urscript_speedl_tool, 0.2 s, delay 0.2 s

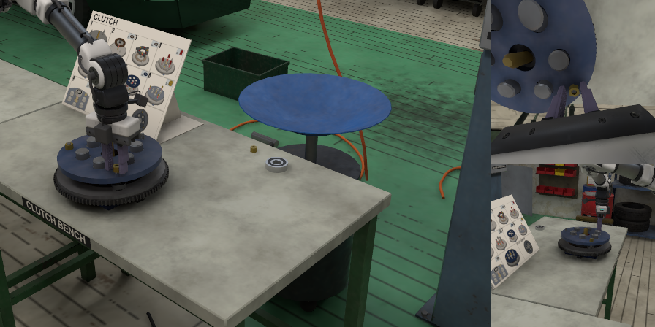R -278 710 1284, -1 100 1, 90 1 -44, 27. Base. Camera 820, 1 48 88, 100 -1 0

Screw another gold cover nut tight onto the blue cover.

speedl(in_tool([0.002, 0.002, 0.000, -0.02, 0.01, 0.01]), a=5)
rq_move(234)
set_base([0.000, 0.000, 0.00])
